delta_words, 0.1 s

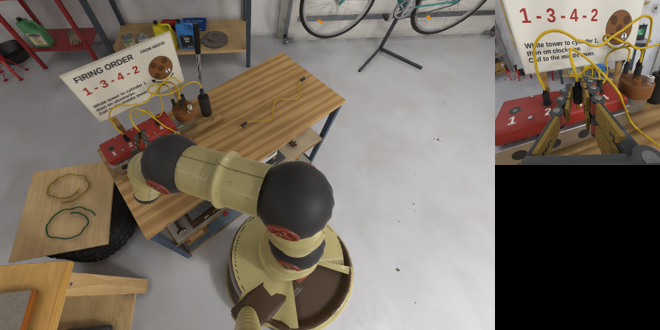R -430 762 544, -34 15 93, 94 -1 34, 15. Base. Camera 958, 0 88 48, 100 0 0

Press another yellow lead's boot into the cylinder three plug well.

R left 16 down 3 away 39 tipaway 7 ccw 8 tipleft 3 close 15 B500500500
